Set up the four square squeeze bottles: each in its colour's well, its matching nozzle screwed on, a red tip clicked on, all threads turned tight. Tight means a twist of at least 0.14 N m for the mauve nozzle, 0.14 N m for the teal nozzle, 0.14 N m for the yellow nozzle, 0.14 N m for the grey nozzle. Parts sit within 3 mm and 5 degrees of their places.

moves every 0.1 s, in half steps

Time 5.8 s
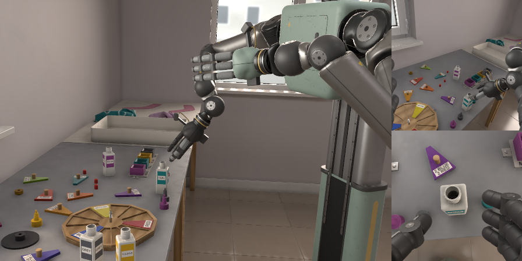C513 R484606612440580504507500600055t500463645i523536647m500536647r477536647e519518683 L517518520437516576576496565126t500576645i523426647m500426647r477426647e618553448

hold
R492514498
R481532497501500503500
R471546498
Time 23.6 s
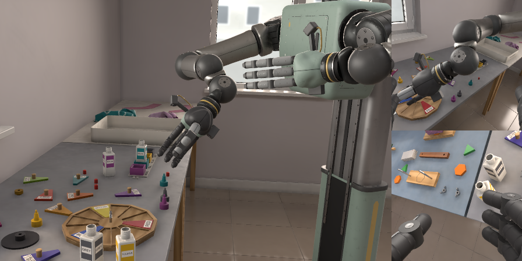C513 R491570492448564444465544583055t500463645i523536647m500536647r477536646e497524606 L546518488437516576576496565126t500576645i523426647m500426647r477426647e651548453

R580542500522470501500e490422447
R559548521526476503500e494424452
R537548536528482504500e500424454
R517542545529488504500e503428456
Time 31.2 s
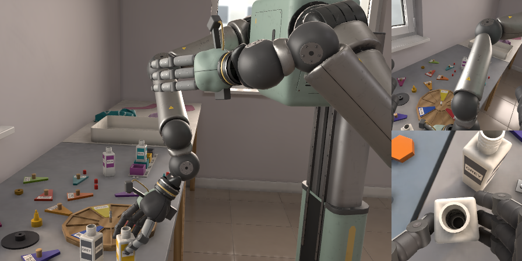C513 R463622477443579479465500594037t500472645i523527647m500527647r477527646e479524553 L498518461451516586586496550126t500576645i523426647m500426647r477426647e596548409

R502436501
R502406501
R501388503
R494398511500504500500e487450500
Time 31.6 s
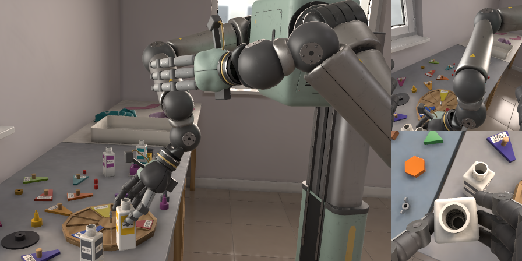C513 R463603477443579478465500594037t500472645i523527647m500527647r477527646e475516555 L498518461451516586586496550126t500576645i523426647m500426647r477426647e596548409

R485418519500508500500e487434495
R470440538502512501500e485418499
R455452558502514501500e483404511
R438460580500516500500e478406536
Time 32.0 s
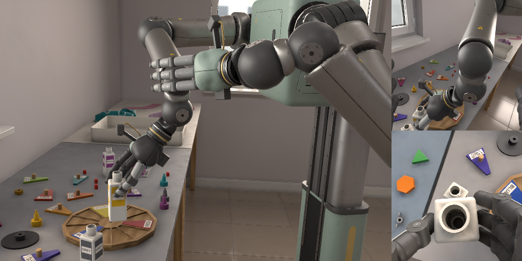C513 R455588486440579484474500596037t500472645i523527647m500527647r477527646e472498556 L498518461451516586586496550126t500576645i523426647m500426647r477426647e596548409

R427464597500520500500e478434563
R420470607501522498500e477460581
R418476610501524498500
R418478615500526500500
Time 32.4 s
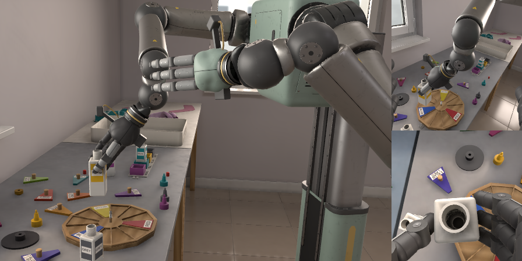C513 R437582510439579494491500600037t500472645i523527647m500527647r477527646e467487573 L498518461451516586586496550126t500576645i523426647m500426647r477426647e596548408

R420480616500528500500
R424484616500528500500
R427486619500530500500
R430486621502532501500
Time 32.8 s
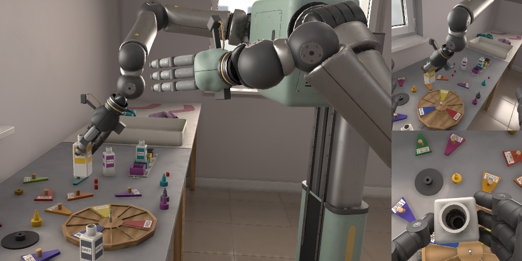C513 R420578537440579508513500599037t500472645i523527647m500527647r477527646e466484593 L498518461451516586586496550126t500576645i523426647m500426647r477426647e596548408

R434488623502534501500
R441490627500536500500
R448490631499536502500e511494560
R456492633499538502500
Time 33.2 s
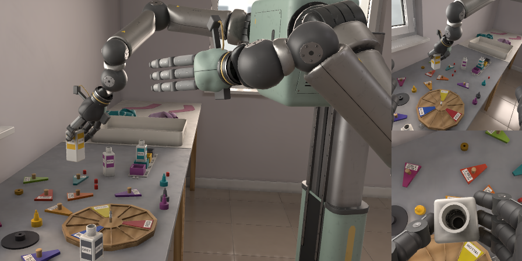C513 R407576565444579524539501592037t500472645i523527647m500527647r477527646e468483608 L498518461451516586586496550126t500576645i523426647m500426647r477426647e597548409

R463492637500540500500
R475494639500540500500
R484494639500540500500
R495494640502540501500
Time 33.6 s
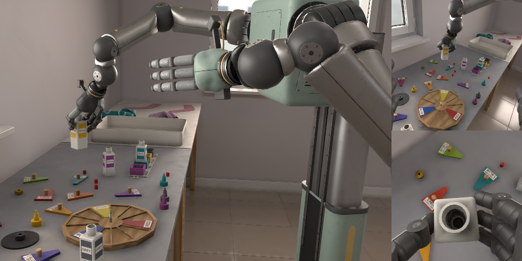C513 R402576592452580538563501578037t500472645i523527647m500527647r477527646e472484620 L498518461451516586586496550126t500576645i523426647m500426647r477426647e597548409

R506494642502540501500
R518496639500540500500e522500548
R526498637500538500500e527500551
R535500637500538500500e529504552
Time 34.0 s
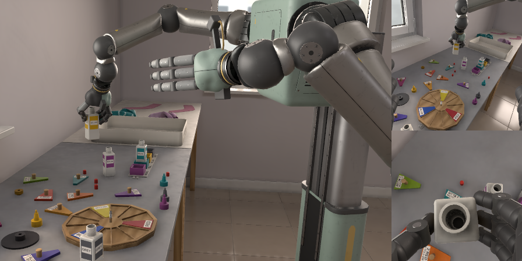C513 R407575628468580551585501553037t500472645i523527647m500527647r477527646e478484632 L498518461451516586586496550126t500576645i523426647m500426647r477426647e597548409

R543502635500536500500
R552502630500534500500
R560504630500532500500
R563506627500532500500
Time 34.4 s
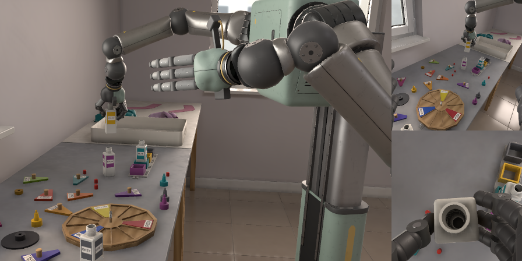C513 R419576657482580557596501529037t500472645i523527647m500527647r477527646e487486646 L498517462451516586586496550126t500576645i523426647m500426647r477426647e597548408

R567508625501530498500
R569512621501526498500
R571518618502526501500
R573524614502524501500
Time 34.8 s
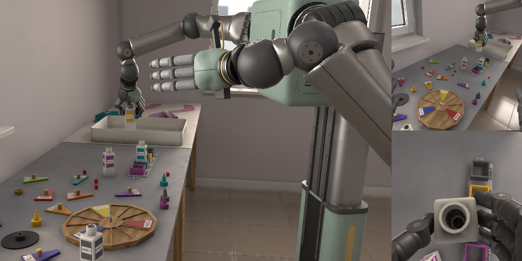C513 R435580684495580560600500509037t500472645i523527647m500527647r477527646e500489658 L498517462451516586586496550126t500576645i523426647m500426647r477426647e596548408

R568530605500520500500
R555538584500516500500
R540546560502514501500
R523554533502510501500
